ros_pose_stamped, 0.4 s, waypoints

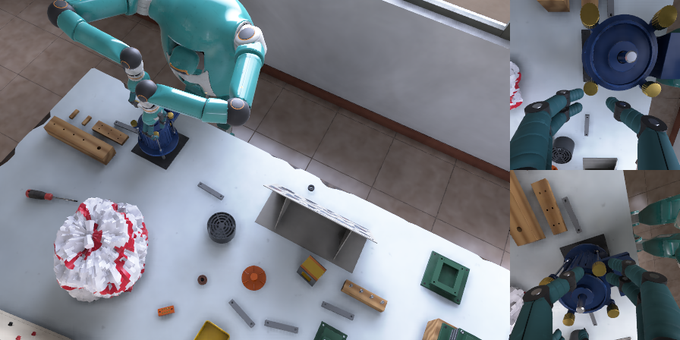R 348 -63 226, 0 -1 -100, -97 25 0, 33, tips 0 -25 146, 12 27 147, -12 23 147. L 437 61 225, 0 -2 -100, -100 5 -1, 32, tips 0 24 145, 12 -24 147, -12 -26 147. Base. Camera 1022 740 1529, -42 -19 -89, -48 88 4
right_pose: {position: {x: 0.3480, y: -0.0630, z: 0.2262}, orientation: {x: 0.613, y: -0.790, z: 0.001, w: 0.003}}
right_gripper: {position: 0.0328}
right_thumb: {thumb_x: 0.0000, thumb_y: -0.0248, thumb_z: 0.1455}
right_index: {index_x: 0.0115, index_y: 0.0269, index_z: 0.1471}
right_middle: {middle_x: -0.0115, middle_y: 0.0234, middle_z: 0.1465}
left_pose: {position: {x: 0.4367, y: 0.0609, z: 0.2252}, orientation: {x: 0.691, y: -0.723, z: 0.007, w: 0.004}}
left_gripper: {position: 0.0324}
left_thumb: {thumb_x: 0.0000, thumb_y: 0.0245, thumb_z: 0.1453}
left_index: {index_x: 0.0115, index_y: -0.0240, index_z: 0.1466}
left_middle: {middle_x: -0.0115, middle_y: -0.0260, middle_z: 0.1466}
base: {forward: 0.0000, left: 0.0000, turn_left: 0.000}

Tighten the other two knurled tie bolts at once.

right_pose: {position: {x: 0.3667, y: -0.0828, z: 0.2354}, orientation: {x: 0.870, y: -0.493, z: 0.001, w: 0.003}}
right_gripper: {position: 0.0319}
right_thumb: {thumb_x: 0.0000, thumb_y: -0.0246, thumb_z: 0.1460}
right_index: {index_x: 0.0115, index_y: 0.0248, index_z: 0.1470}
right_middle: {middle_x: -0.0115, middle_y: 0.0233, middle_z: 0.1467}
left_pose: {position: {x: 0.4197, y: 0.0801, z: 0.2345}, orientation: {x: 0.916, y: -0.401, z: 0.003, w: 0.007}}
left_gripper: {position: 0.0319}
left_thumb: {thumb_x: 0.0000, thumb_y: 0.0245, thumb_z: 0.1454}
left_index: {index_x: 0.0115, index_y: -0.0243, index_z: 0.1466}
left_middle: {middle_x: -0.0115, middle_y: -0.0241, middle_z: 0.1466}
base: {forward: 0.0000, left: -0.0001, turn_left: 0.000}
